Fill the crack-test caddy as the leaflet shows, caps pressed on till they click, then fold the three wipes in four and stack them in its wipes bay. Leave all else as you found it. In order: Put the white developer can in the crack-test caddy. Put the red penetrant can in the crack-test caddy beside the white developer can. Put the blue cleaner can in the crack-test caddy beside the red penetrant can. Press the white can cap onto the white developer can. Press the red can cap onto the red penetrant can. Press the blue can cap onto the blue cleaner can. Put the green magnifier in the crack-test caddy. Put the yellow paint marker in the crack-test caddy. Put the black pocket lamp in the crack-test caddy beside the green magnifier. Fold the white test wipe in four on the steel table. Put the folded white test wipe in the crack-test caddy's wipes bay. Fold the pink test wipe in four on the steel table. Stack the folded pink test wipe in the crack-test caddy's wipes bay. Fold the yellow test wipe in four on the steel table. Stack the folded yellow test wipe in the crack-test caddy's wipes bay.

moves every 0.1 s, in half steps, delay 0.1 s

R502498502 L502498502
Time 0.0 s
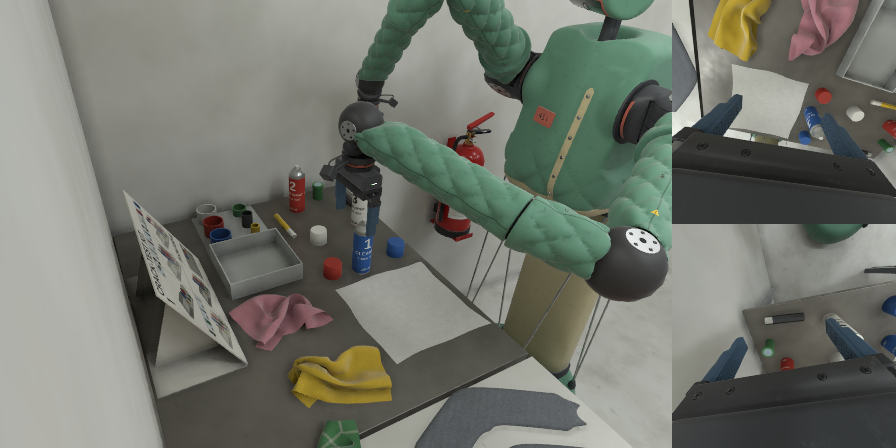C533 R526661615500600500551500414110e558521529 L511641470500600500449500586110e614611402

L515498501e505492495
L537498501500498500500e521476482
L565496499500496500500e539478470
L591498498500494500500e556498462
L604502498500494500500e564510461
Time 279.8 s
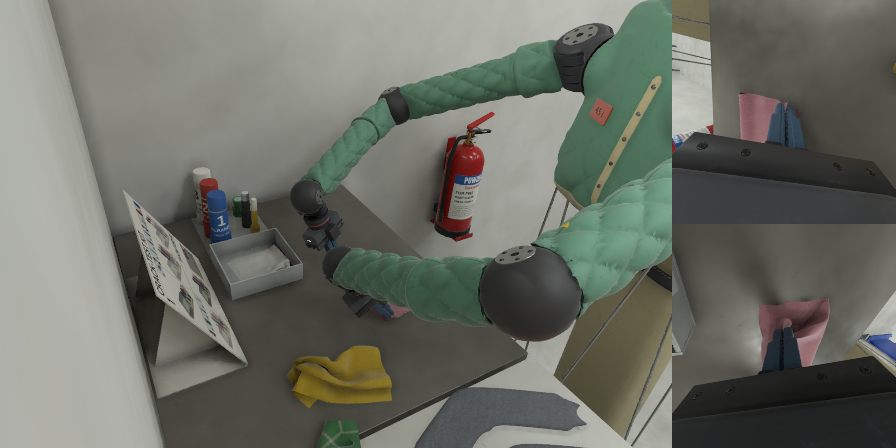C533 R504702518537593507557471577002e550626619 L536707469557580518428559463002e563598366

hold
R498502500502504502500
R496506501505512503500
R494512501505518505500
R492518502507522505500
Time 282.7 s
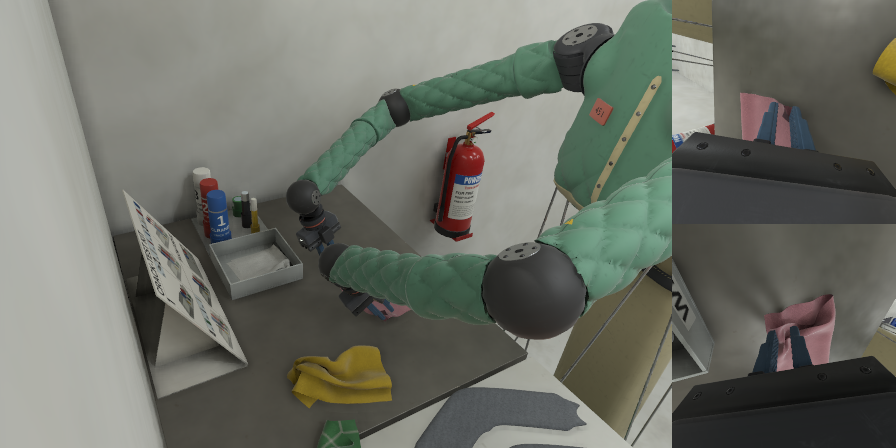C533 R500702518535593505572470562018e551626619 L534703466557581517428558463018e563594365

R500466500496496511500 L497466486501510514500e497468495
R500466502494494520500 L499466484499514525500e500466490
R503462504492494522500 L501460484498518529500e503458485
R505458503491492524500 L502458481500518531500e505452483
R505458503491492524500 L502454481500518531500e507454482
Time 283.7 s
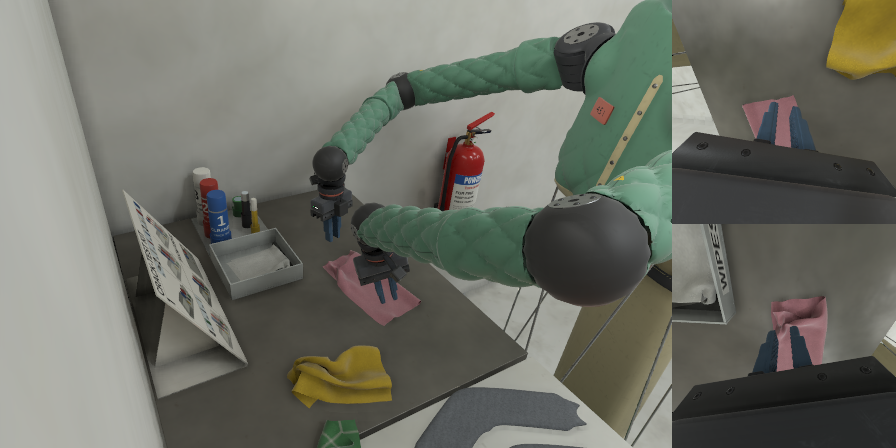C533 R500686519505600495570500572018e557617633 L533686459524597506404524483018e568572355

hold
L502498500
R504496497500498500503 L502498502500500500503
R505498495500492500500 L508498509498506502500
R507498493500484498506 L512500518497514507504
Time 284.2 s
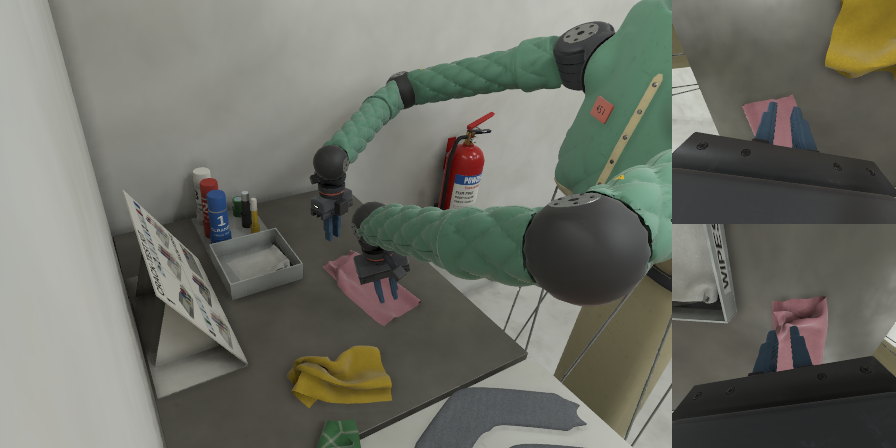C533 R500686519505600495568500573021e557618633 L533686460523597505404524485021e567572356

R508498488500476498500 L519502533496524509500
R509498484500468498504 L521504543496530511504
R511500482499464496500 L521504547496532511500
R513498481499462496504 L522504549494534513504
R513498481499464496500 L523502546494532513500
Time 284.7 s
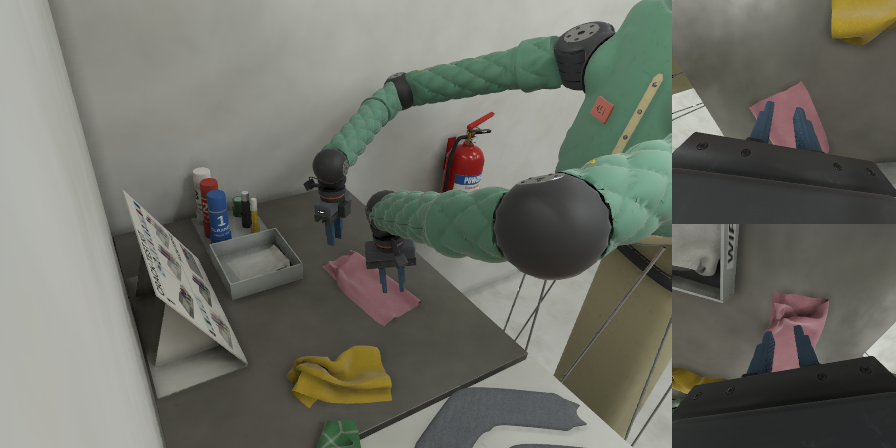C533 R502687516510599496545499589032e554618630 L538688471514599496402515509032e560571367

R513498481499464496505 L524502548494534513504e467496562
R513500481497464496500 L524504548496534511500e466494566
R513500481497462496504 L522504551496534511505e468496565
R513502483500462498500 L518504547494532511500e472502563
R511500484500464498504 L515504544494532513504
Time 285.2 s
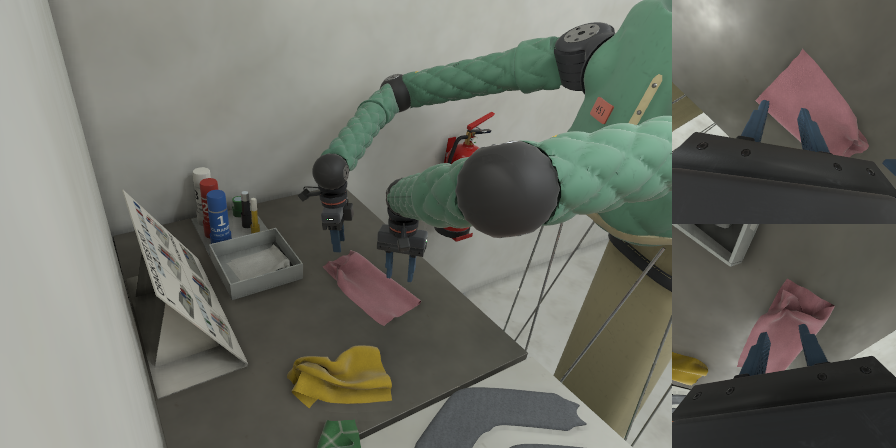C533 R505688511513599499513499599041e551618625 L543689484501599489408505539041e552568383

R513502483499466496500 L512506540494532513500
R515504481499464496500 L508508541496534511500
R516508476500464498500 L501508538497528507500
R517512472500462498504 L500512539499524504504
R519516472502462498500 L495514536498522502500
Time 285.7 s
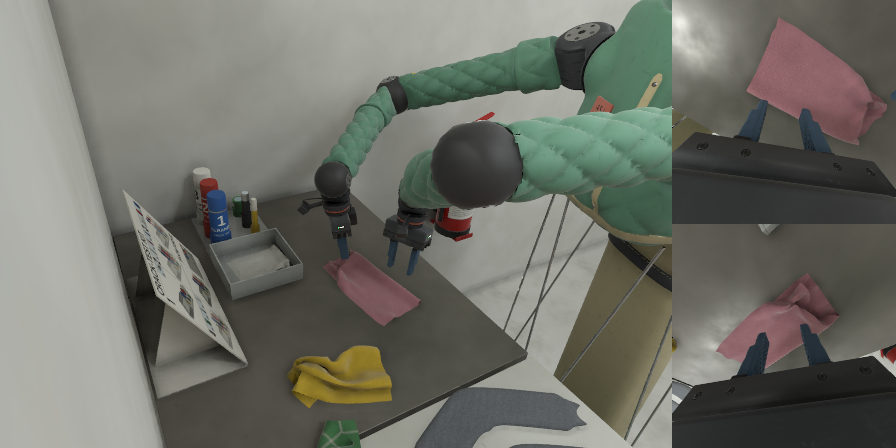C533 R508690506516599503479500598049e548618620 L544692495490599487421500562049e547569397

R521520471502464500500 L490516533498522502500
R521520473500464500500e483506465 L485516529498520502500
R521520473500464498505 L485516527500520502505
R518518476502464498500 L484516524500522502500
R518520478502466498500 L484516522500520500500
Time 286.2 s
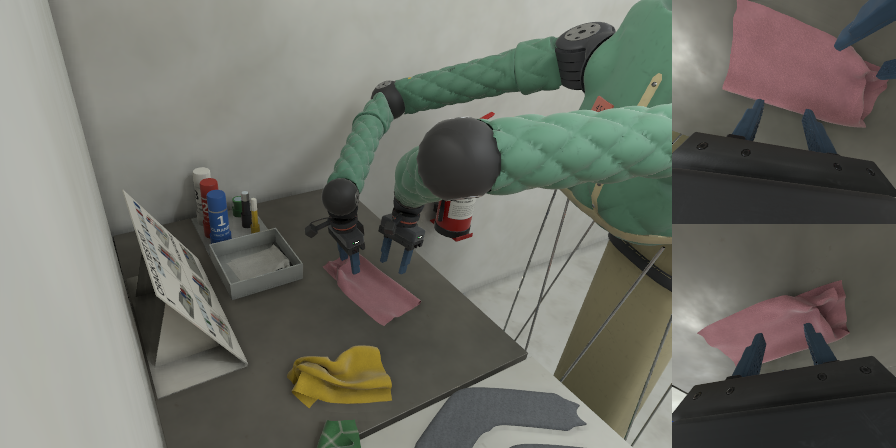C533 R513696500516598509448500586054e544620612 L539697503486598488435500576054e545571406

R520526476500478500500 L484524522500514500500
R520536478 L482532522e495530536
R518536480500498500500 L487532517
R514526487 L492522510
R509512494 L496510503
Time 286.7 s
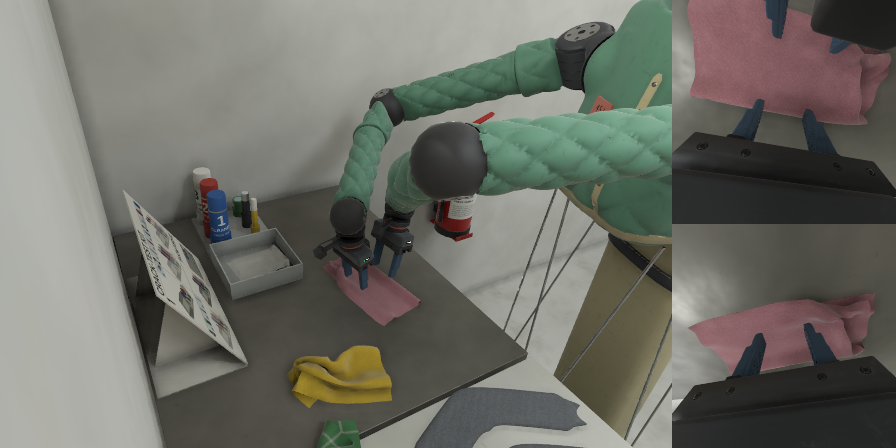C533 R517705495515598511440500580054e544624607 L535705508486598489440500580054e544576412

hold
hold
hold
R502502498 L504504499
R500510498 L502512500
R502520500 L502520500
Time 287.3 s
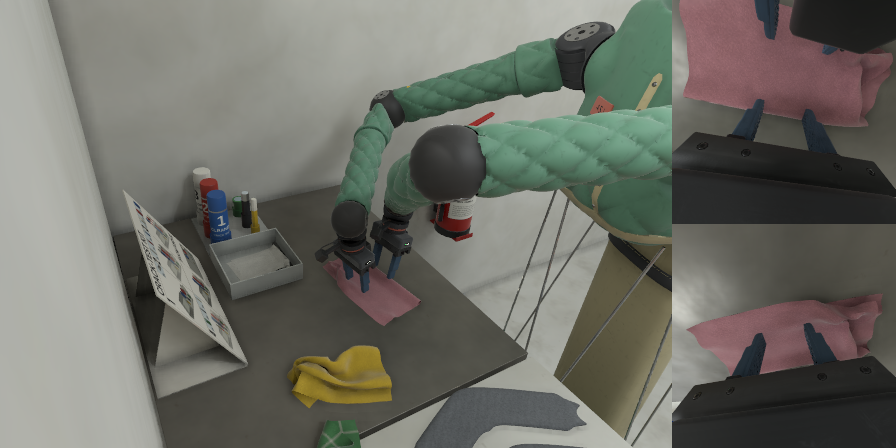C533 R517706494515598511440500580054e544625606 L535706508486598489440500580054e544578413

R502522500 L502522498
R502520500 L504520497
R502514498 L504514499
L504506499
R504504499
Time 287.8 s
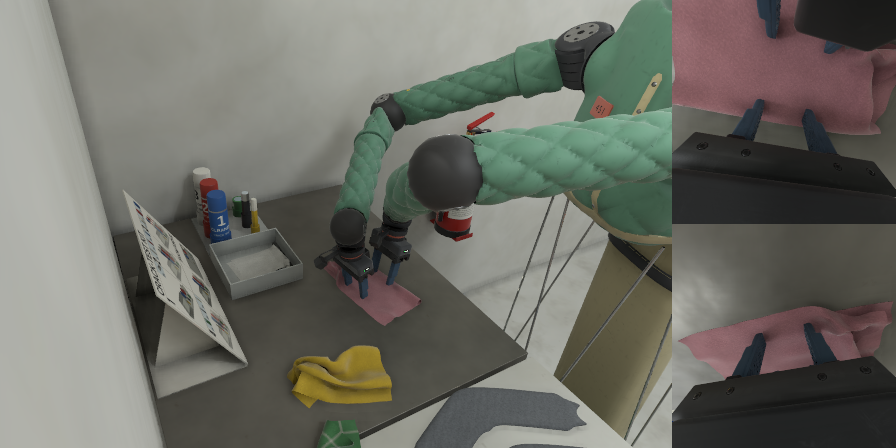C533 R517711495515598511440500580054e544627606 L535711508486598489440500580054e544581413

hold
hold
hold
R504504499500500500493 L504504497500500500492
hold
hold
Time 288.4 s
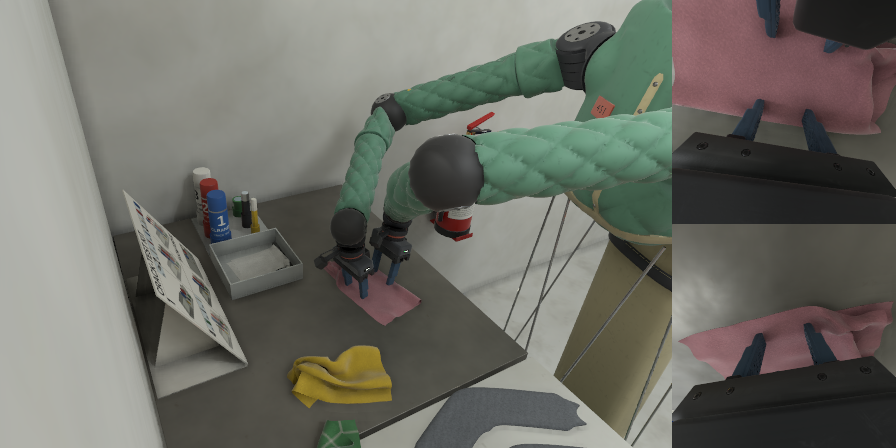C533 R517711495515598511440500580048e545627606 L535711508485598489440500580047e544581413

L504504497500500500503
hold
hold
R504504499500500500496 L504504499500500500493
hold
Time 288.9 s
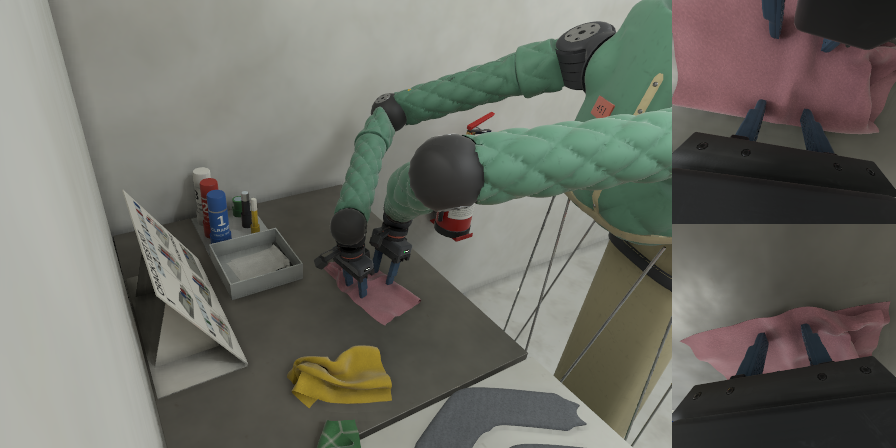C533 R517711495515598511440500580043e545627606 L535711508485598489440500580048e544581413

hold
L504504497
R504504497500500500495 L504504497500500500497
hold
hold
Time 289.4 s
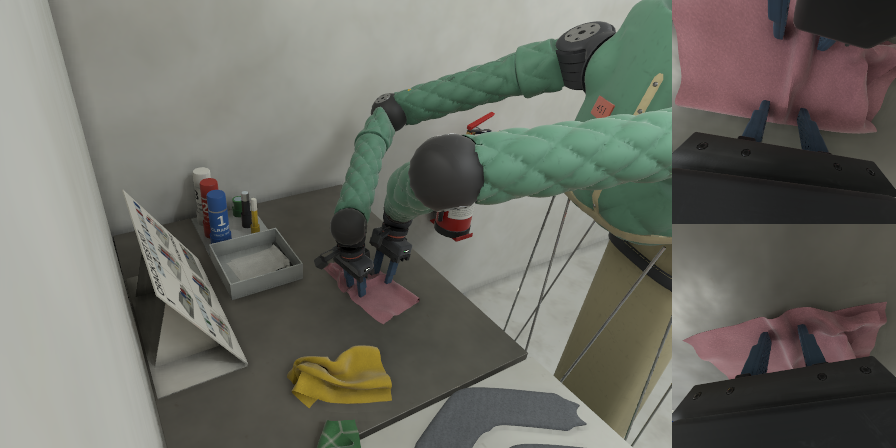C533 R517711495514598511440500580038e545627606 L535711508485598489440500580040e544581414

R504504499
R504504499500500500496 L502504498500500500494
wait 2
L504504497
R504504499500500500495 L504504497500500500496
hold
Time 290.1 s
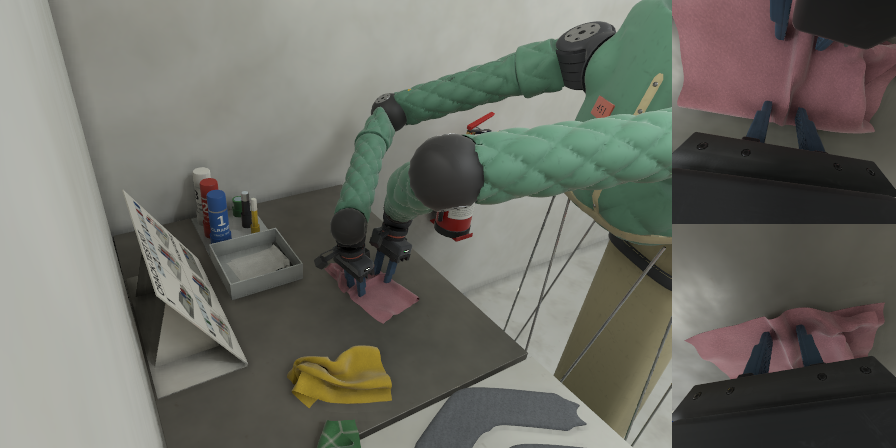C533 R517711495514598511440500580030e545627606 L535711508485598489440500580030e544581414

hold
hold
R504504499500500500495 L504504497500500500495
hold
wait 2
R504504497502500500496 L504504497500500500496
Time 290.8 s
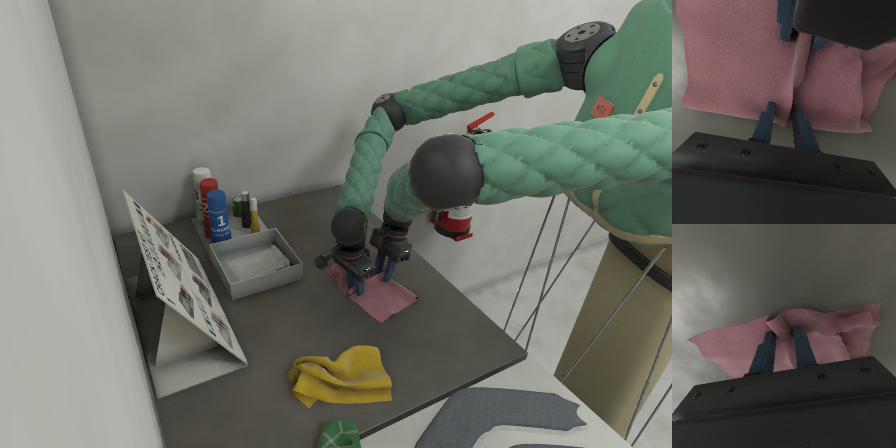C533 R517711495514598510440500580025e545627606 L535711508485598489440500580025e544581413

hold
hold
hold
R504504499500500500495 L502504498500500500495
hold
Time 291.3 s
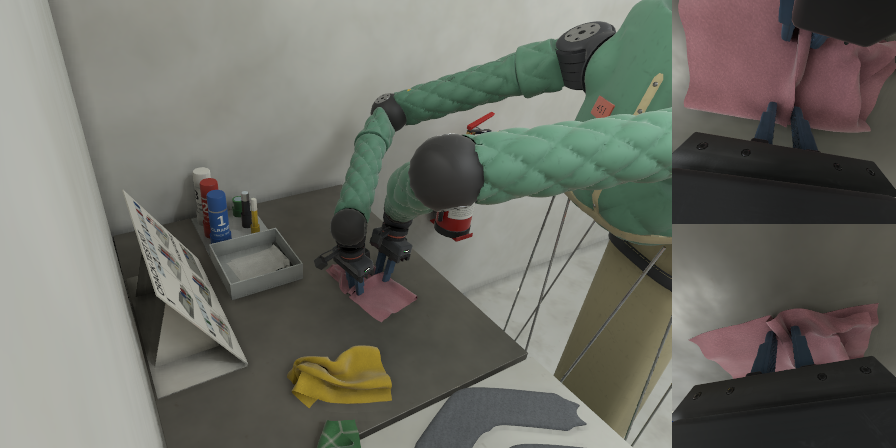C533 R517711494514598511440500580017e544627605 L535711508485598489440500580017e544581413

hold
hold
R504504499500500500495 L504504497500500500495
hold
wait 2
R504504499500500500496 L504504497500500500497
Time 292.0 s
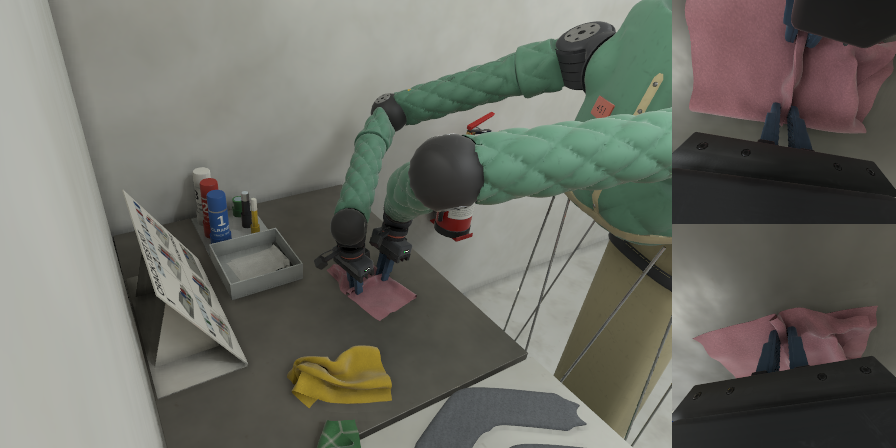C533 R517711494514598511440500580012e544627606 L535711508485598489440500580012e544581413

L504504497500500500497
hold
hold
L502504500500500500497
hold
L504504499500500500503
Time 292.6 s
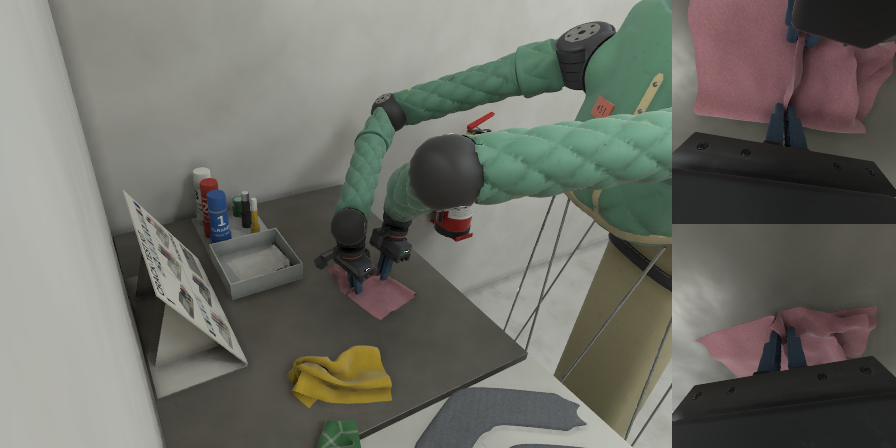C533 R517711494514598511440500580010e545627606 L535711508485598489440500580005e544581414

L504504497
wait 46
R504504499500500500495 L504504497500500500495
R504504499500500500495
R504504499500500500495
hold
hold
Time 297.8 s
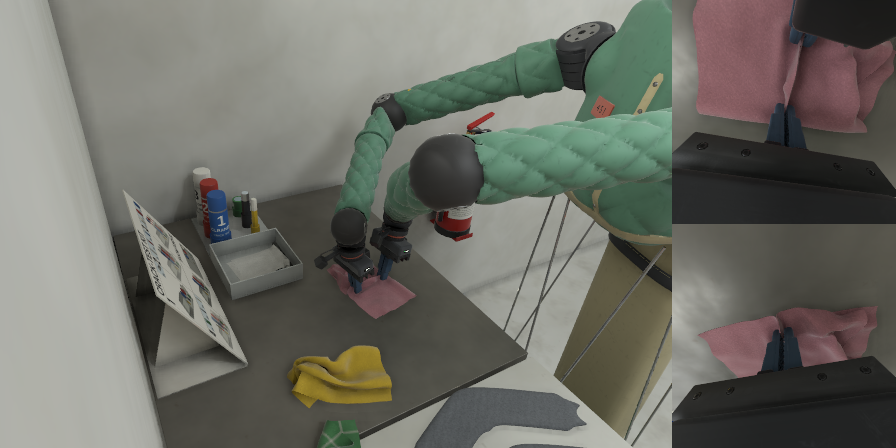C533 R517711495514598510440500580003e545627606 L535711508485598489440500580003e544581414

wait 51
R504492499 L504492499
R504478499 L504478499
R502458498 L502458500
R502444500 L502444498
R500436500 L502436498
R498432500502502500500e493488497 L502434500500502500500e500458492
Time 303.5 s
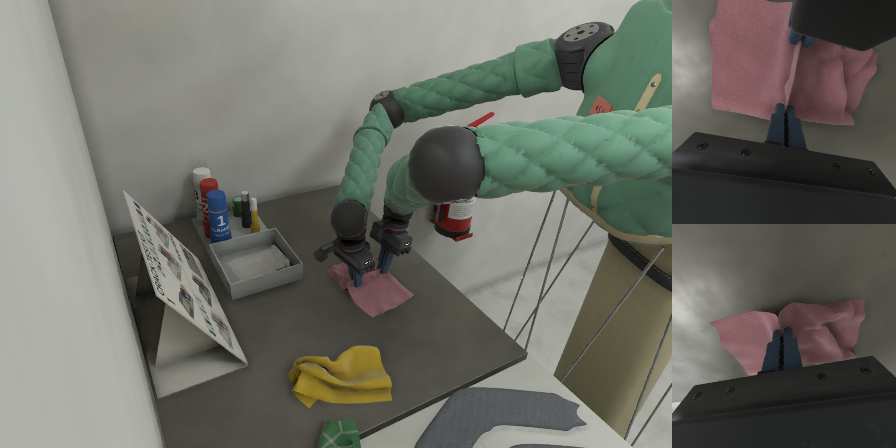C533 R517702495514598510440500580003e543623608 L535702508485598489440500580003e544573411

R494426501502506500500e486468501 L498426500500504500500
R491422504500508500500 L494420501500506500500
R481420508500508500500 L484422503500508500500
R474426511500508500500 L479426506500510498500
R469440516498518498500 L476442505498518498500
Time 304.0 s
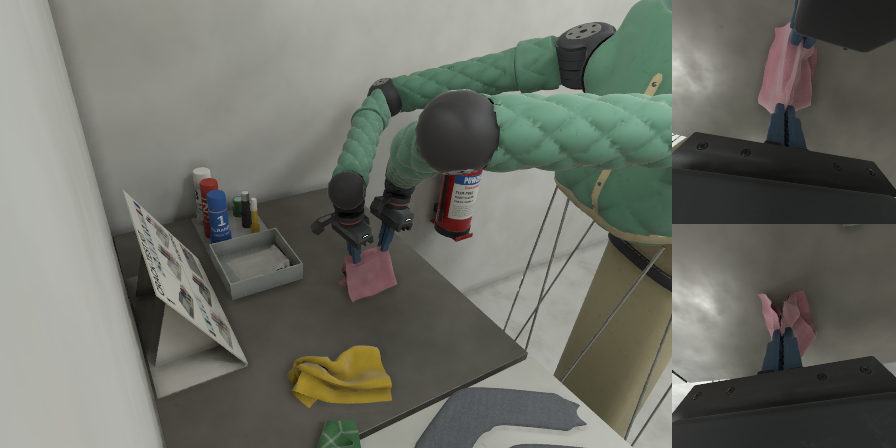C533 R513683496515598510444500583003e541614611 L532683509484598490444500583003e545559408

R467456521496528499500 L478458504496528499500
R466466525496534499500 L478468504496534499500
R465468527496536499500 L476470503496534499500
R461472528496536499500 L472472502496534499500
R457472531496536499500 L466472505494536499500
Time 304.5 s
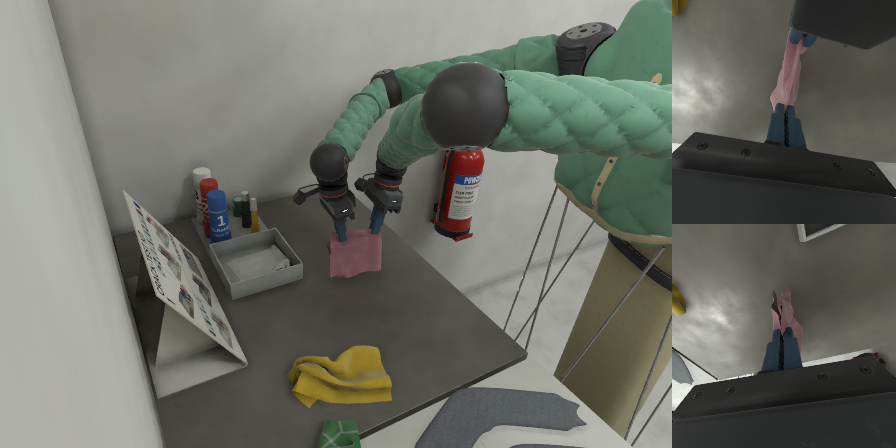C533 R504673503518598502468504595003e544611618 L525673510483598491468504595003e546552408

R460474532496536499500 L464474505494536499500e499484516
R458472533494536499500 L463472507496538499500e500488510
R460474532494536501500 L462472505496536499500
R461474530496534501500 L464474503496534499500
R468478525496528501500e504492509 L468478504496528501500
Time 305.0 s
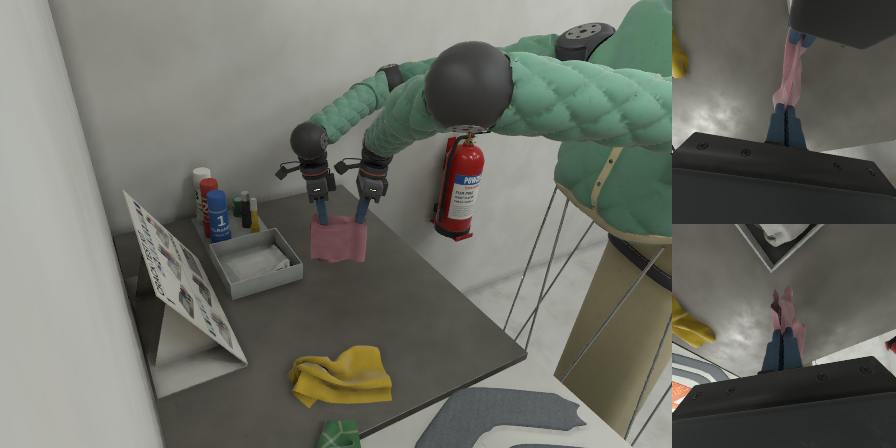C533 R492667512518598491501509600003e548609626 L515667512481598492501509600003e546546410

R479482516498520500500 L478482502496520501500
R490490510498512500500 L490488500498512500500
hold
R502498498500500500500
R503496495 L504498499
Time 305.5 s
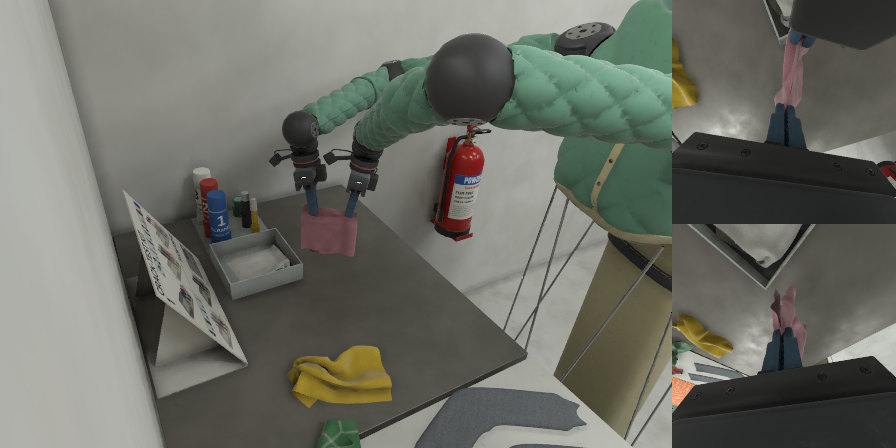C533 R488664515517598487514511598003e549607628 L510664513480598492514510599003e546545410

hold
hold
hold
hold
hold
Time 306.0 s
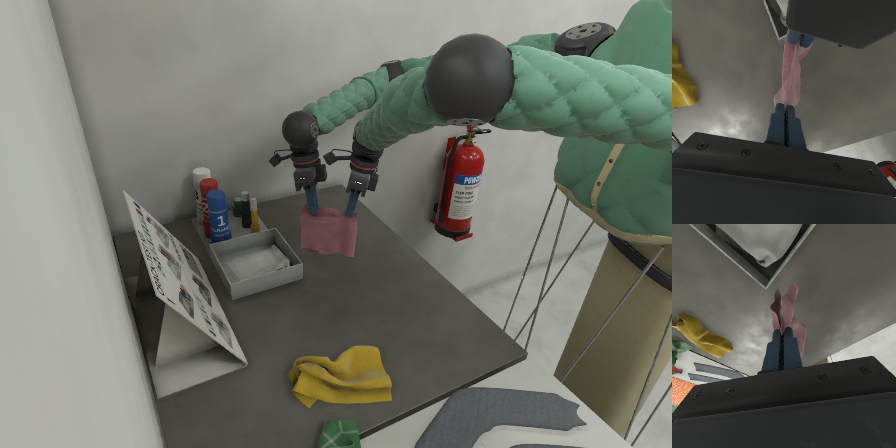C533 R488664515517598487513511599003e549607628 L510664513480598492513510599003e546545411

hold
hold
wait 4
R487496505498508500500 L487496496498508500500
R469494508495516503500 L467496496494516501500
R448494514491524504500 L444496497491524504500
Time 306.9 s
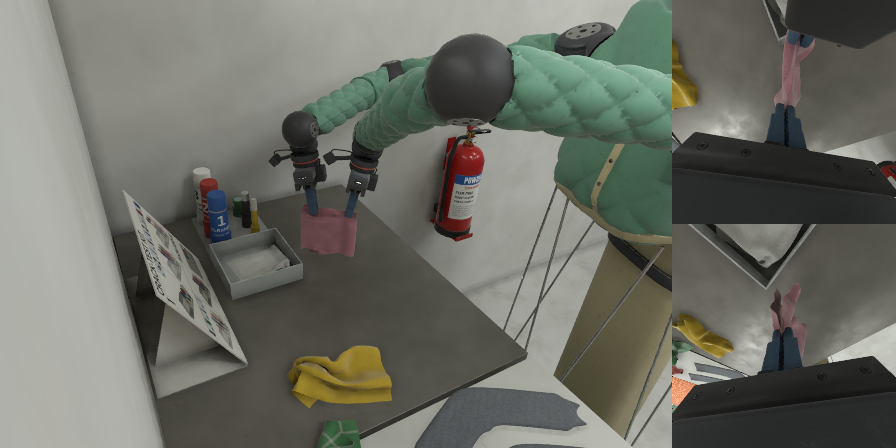C533 R486664516516598486517512598003e549607628 L508664512480598492517512598003e546546411

R432494519489530504500 L428494498487530505500
R427494521487534505500 L422494495487532505500
R428494518487534507500 L419494494487534505500
R429494512487534507500e494508489 L418494488487534507500e492516530
R425494505487532507500e490508482 L415494482487532509500
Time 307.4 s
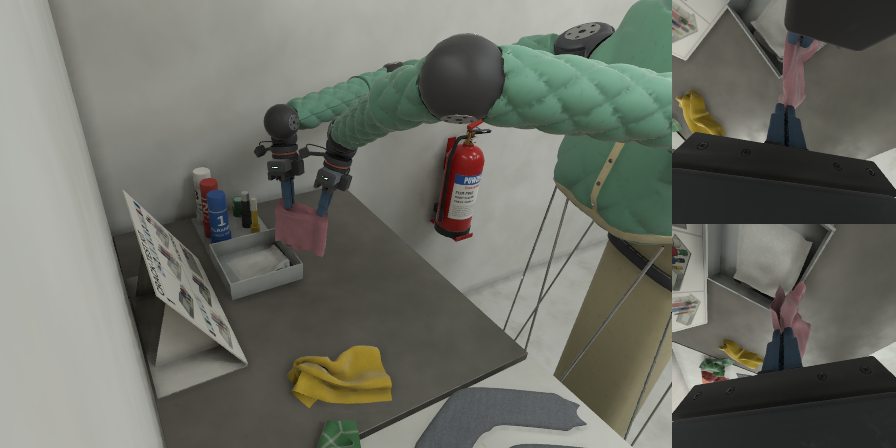C533 R468663521507596472542523588003e550609629 L488664512474596487542523588003e545546417

R417494494486530511500e481514467 L406494476488530511500
R411496485486526513500e477520456 L402498468488526511500
R407498475488524513500e471520445 L397500461486524513500
R407500472488524513500e467518437 L396500457486524513500
R410500469488522513500 L400500457488524513500
